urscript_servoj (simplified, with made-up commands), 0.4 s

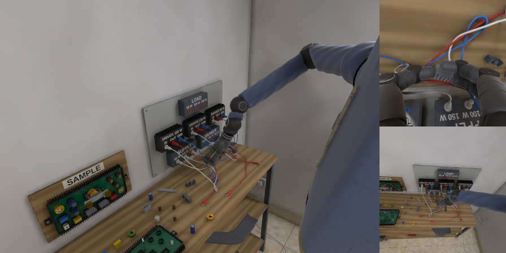R joints 89 61 -120 116 -40 -26 46, 713 -339 64, 40 12 -91, 0 99 13, 17, tips 0 -24 159, 15 4 158, -15 28 160. Torso joints 831. Base. Camera 113 538 750, 60 -70 -40, -77 -63 -6
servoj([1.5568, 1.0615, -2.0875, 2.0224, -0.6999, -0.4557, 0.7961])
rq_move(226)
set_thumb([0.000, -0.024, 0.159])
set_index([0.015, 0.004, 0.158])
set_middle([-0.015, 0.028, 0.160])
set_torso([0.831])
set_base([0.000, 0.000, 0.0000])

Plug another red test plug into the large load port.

servoj([1.5773, 1.0298, -2.0994, 1.9890, -0.7136, -0.4410, 0.8086])
rq_move(251)
set_thumb([0.000, -0.018, 0.156])
set_middle([-0.015, 0.022, 0.159])
set_torso([0.828])
set_base([0.000, 0.000, 0.0004])
